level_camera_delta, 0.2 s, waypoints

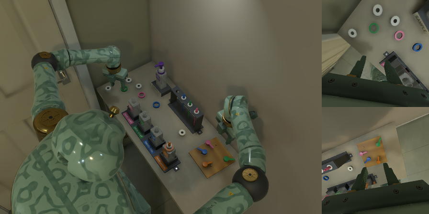R 251 974 534, 0 100 1, 44 1 -90, 43. L -221 1070 879, 1 100 -1, 92 -1 -39, 50. Base. Camera 2025, 0 82 57, 100 1 0

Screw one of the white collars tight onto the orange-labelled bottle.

R500500500 L472529529500480500500 B500500500
